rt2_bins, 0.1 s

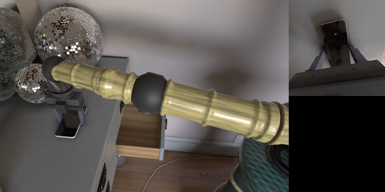R 426 -590 813, 1 0 -100, -71 71 0, 72. Camera 563 -13 1410, -48 -57 -67, -77 63 1

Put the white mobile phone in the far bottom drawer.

0 128 128 128 128 128 128 110
